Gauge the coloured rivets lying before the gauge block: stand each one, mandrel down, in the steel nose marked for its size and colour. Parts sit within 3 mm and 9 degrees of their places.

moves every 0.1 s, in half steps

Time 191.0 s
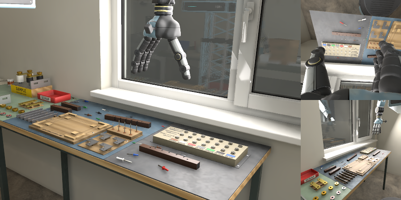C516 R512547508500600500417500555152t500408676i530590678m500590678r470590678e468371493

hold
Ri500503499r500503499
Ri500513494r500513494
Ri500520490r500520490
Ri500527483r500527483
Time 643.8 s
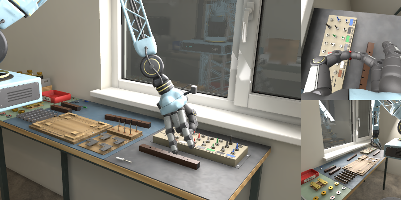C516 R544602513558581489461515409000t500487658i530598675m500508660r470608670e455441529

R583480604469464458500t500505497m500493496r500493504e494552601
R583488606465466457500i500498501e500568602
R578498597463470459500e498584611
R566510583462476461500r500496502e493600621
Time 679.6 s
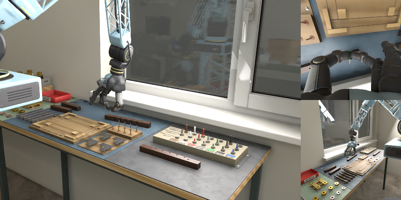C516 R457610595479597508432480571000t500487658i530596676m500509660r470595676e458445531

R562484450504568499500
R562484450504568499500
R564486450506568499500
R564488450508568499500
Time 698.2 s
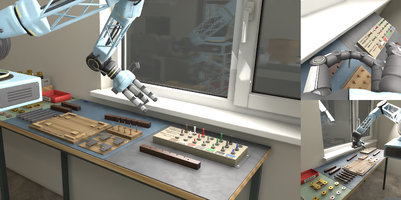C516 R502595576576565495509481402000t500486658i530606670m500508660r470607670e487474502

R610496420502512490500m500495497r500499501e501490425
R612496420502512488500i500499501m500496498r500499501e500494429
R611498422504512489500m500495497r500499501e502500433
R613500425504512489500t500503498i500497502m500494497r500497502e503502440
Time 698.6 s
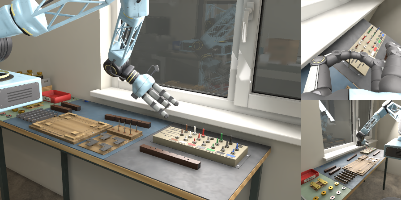C516 R525595560580559489499483401000t500486658i530605671m500508660r470605671e487472487

R613502425502510488500t500504498i500495503m500494496r500495502e502508443
R615506425502508486500i500494503m500493496r500495503e503514448
R614508429502506486500t500505497i500495503m500492495r500495503e505518452
R618514432500506488500i500495502r500495502e509526459
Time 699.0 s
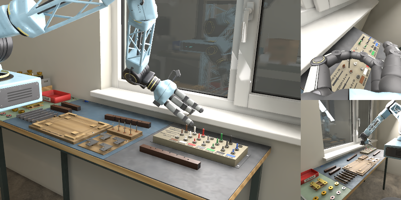C516 R549595545584553485491485402000t500486658i530600674m500508660r470600674e488475476

R612520441500504488500i500496502r500497501e512536468
R601526455498500487500i500497501r500497501e514542476
R580530474498496489500
R556532492497492493500
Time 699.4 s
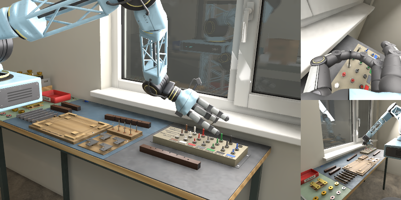C516 R570600535587546483489485402000t500486658i530595676m500508660r470596676e491482471

R530526503
R511514506
Rt500504498i500499500m500493496r500499501
Rt500503498i500501500m500495497r500501500
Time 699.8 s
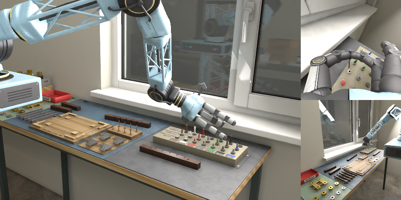C516 R574603535588545485491484402000t500486658i530595676m500508660r470595676e492486472

Rt500502499i500506497m500496498r500505497
Ri500508496r500508496
Ri500508496r500508496
Rr500506497
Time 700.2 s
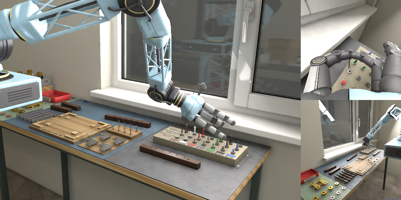C516 R574603535588545485491484402000t500486658i530601673m500508660r470601673e492486472

Ri500506497r500506497
Ri500505497r500505497
Ri500505497r500505497
Ri500505496r500505496
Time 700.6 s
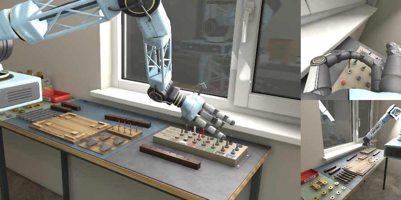C516 R574603535588545485491484402000t500486658i530608669m500508660r470609669e492486472

Ri500505496r500505496
Ri500505496r500505496
Ri500505496r500505496
hold
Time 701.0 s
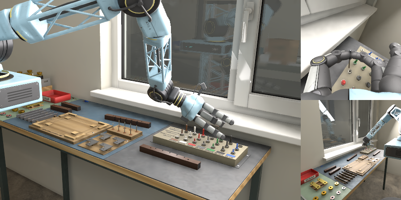C516 R574603535588545485491484402000t500486658i530614665m500508660r470615664e492486472

hold
R499502496506498489500
R496504489512498476500
R493508484515496470500
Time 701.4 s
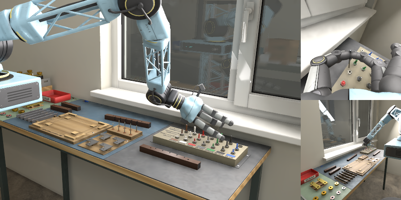C516 R574603534590541487491487401000t500486658i530616663m500508660r470617663e493488470

R494504489515496470500
R495502493512498480500
hold
R500500500
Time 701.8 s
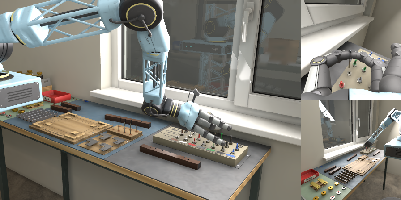C516 R573604532596527491492497400000t500486658i530616663m500508660r470617663e494495468

hold
R500500500
R492502501
R480508500
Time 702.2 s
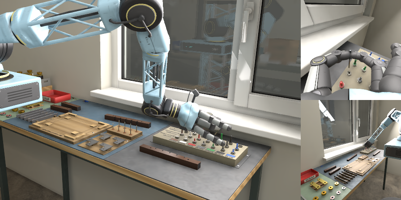C516 R572604532596527491492497400000t500486658i530616663m500508660r470617663e494495468

R480512500
R490514500
R502510498
R504508499
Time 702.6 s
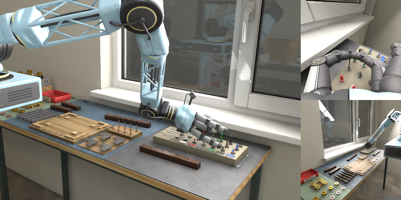C516 R570607532596527491492497400000t500486658i530616663m500508660r470617663e495497468

R504508499
R502508500
R500508500
R498506500
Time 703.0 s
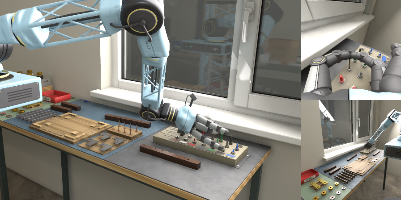C516 R571608532596527491492497400000t500486658i530616663m500508660r470617663e495498469

R492502501
R486498501
R479494502498500502500
R479494502495500507500e496484497
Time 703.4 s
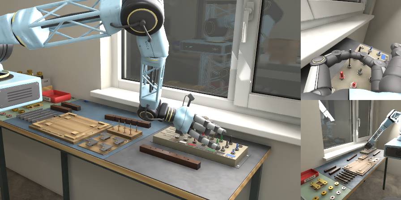C516 R569608533596527491492497400000t500486658i530616663m500508660r470617663e495498469

R484496501494502509500
R492498499497502508500
hold
R500498500
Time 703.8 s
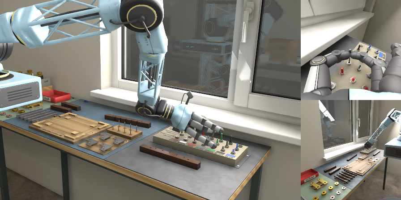C516 R566608533594531490491494401000t500486659i530616663m500508660r470617663e495495469

hold
hold
hold
R494498501497500508500
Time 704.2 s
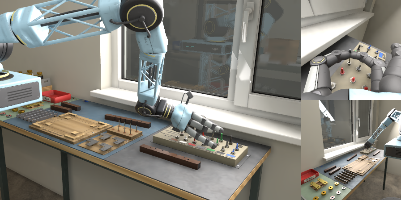C516 R566608533594531490491494401000t500486659i530616663m500508660r470617663e495495469

R487500502493500515500
R487506502491502519500
R496514499491502519500
R502516500491502515500
